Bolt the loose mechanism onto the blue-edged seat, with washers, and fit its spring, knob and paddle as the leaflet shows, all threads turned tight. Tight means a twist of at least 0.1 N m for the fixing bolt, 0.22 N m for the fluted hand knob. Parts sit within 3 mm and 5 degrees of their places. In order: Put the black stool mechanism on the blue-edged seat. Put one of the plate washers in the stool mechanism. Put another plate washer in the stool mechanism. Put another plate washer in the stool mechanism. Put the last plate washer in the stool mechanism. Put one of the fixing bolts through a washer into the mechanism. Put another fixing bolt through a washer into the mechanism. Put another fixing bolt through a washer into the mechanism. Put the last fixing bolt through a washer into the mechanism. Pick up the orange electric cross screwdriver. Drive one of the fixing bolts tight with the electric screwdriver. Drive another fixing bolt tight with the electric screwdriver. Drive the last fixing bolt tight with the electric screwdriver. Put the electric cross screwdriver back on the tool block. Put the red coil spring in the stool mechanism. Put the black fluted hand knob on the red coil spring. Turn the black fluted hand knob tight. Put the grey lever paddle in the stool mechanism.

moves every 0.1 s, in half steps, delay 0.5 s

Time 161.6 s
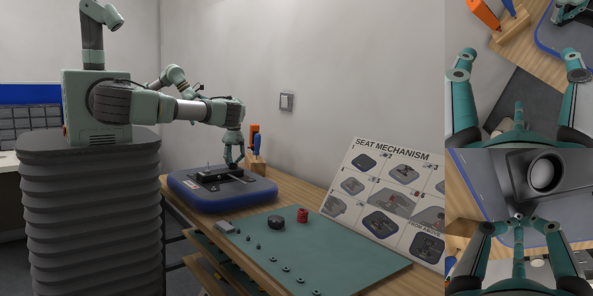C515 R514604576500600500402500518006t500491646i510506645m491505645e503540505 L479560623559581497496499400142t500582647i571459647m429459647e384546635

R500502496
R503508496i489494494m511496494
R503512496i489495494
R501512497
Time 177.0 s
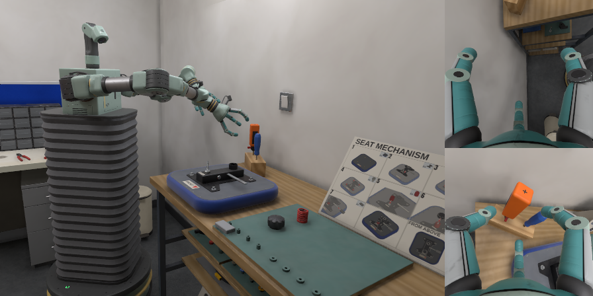C515 R524571628583556506508500400085t500449646i543525647m457525647e434519569 L477559703548581466443499418142t500582647i571459647m429459647e403546765

R541528502
R529518499
R515510499
hold
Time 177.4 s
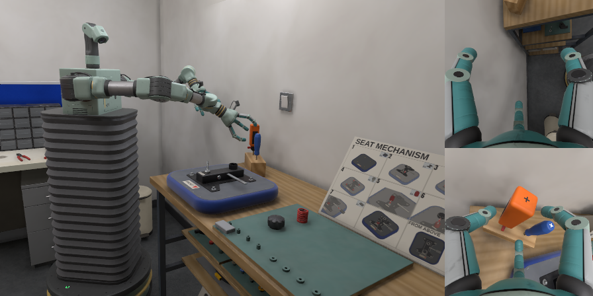C515 R534578629582557508510500400085t500449646i543525647m457525647e435526575 L478560704548581466443499418142t500582647i571459647m429459647e403546765

Rt500504500i496498500m504498500
Rt500512500i490494500m510494500
Rt500512500i490494500m510494500
Rt500512500i490494500m510494500
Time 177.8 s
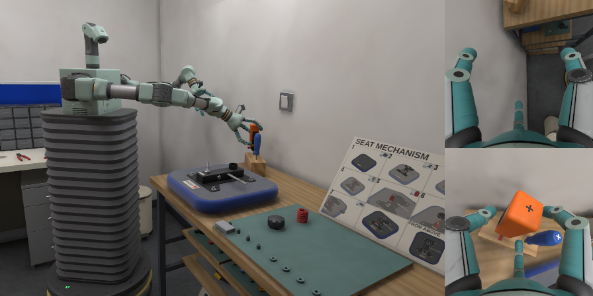C515 R541582629582556508510500400085t500449646i543525647m457525647e436533583 L477560704548581466443499418142t500582647i571459647m429459647e403546765

Rt500512500i490494500m510494500
Rt500512500i490494500m511494500
Rt500504498i495497498m505497498
Rt500512495i484489493m515490493
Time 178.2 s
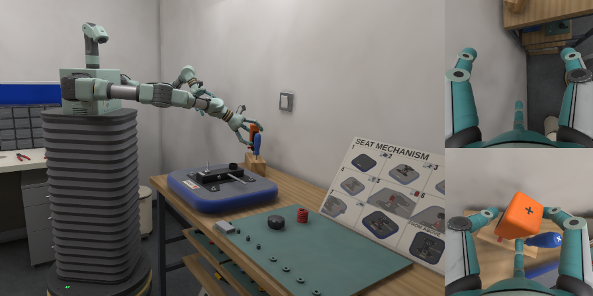C515 R541582629582556508510500400072t500456647i538522647m462522647e436534584 L477560703548581466443499418142t500582647i571459647m429459647e403546765

Rt500521491i474483486m524484487
Rt500524491i474483487m524484488
Rt500527490i475482487
Rt500528489i477481488m515485492
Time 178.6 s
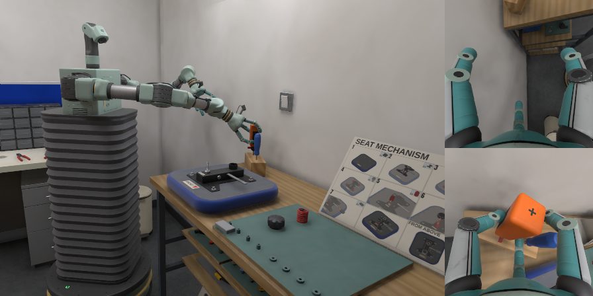C515 R541582629582556508510500400054t500465648i530519648m470518647e436534584 L477560704548581466443499418142t500582647i571459647m429459647e403546765

Ri478480488
Rt500526490m513484492
Ri479479488m513483492
hold
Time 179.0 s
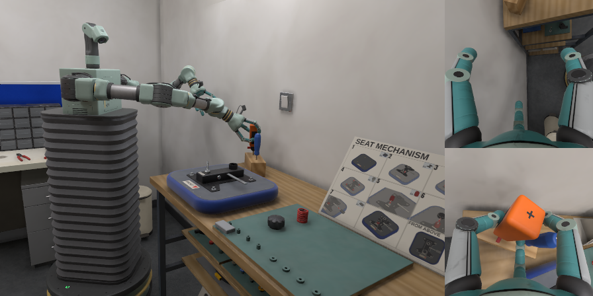C515 R542582629582556508510500400044t500465646i525517644m480515643e436534584 L478560703548581466443499418142t500582647i571459647m429459647e403546765

Ri480478488m512483493
R493494499
R493480499m510483493
R493460499
R495442498i481478488m510482493
R496426500
R495424498i483478489m509483493
R493428499
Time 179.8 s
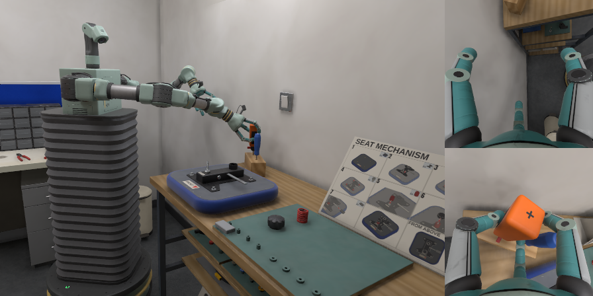C515 R541582629582556508510500400044t500465646i525517645m481515644e436534585 L477560703548581466443499418142t500582647i571459647m429459647e403546765

R495430498
R494426496504500500500t500528489i484477489m508483494
R489416483511502504500
R481404465517504507500m507483494
